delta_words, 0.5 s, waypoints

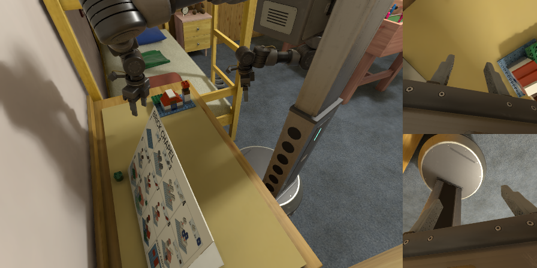R 234 644 930, 18 98 0, 14 -3 99, 110. L -259 526 657, -13 99 5, 37 0 93, 56. Base. Camera 665, -1 72 69, 100 1 0

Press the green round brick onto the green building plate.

R right 0 L left 29 down 55 near 185 tipaway 1 ccw 32 tipleft 6 close 3 B500500500
